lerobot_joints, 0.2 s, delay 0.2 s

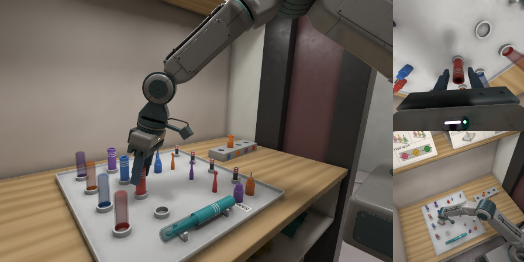R joints -31 50 12 85 -17 33 12, 558 408 64, 19 15 -97, -63 77 0, 45. Torso joints 585. Base. Camera 102 627 284, 73 -65 -21, -66 -75 3
{"j1.pos": -31.3, "j2.pos": 49.6, "j3.pos": 12.5, "j4.pos": 85.0, "j5.pos": -17.3, "j6.pos": 33.2, "j7.pos": 12.3, "grip.pos": 41, "t1.pos": 584.5, "forward.pos": 0.0, "left.pos": 0.0, "turn_left.pos": 0.0}

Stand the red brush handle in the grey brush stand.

{"j1.pos": -31.4, "j2.pos": 49.8, "j3.pos": 12.4, "j4.pos": 84.9, "j5.pos": -17.3, "j6.pos": 32.9, "j7.pos": 12.4, "grip.pos": 5, "t1.pos": 584.6, "forward.pos": 0.0, "left.pos": 0.0, "turn_left.pos": 0.0}
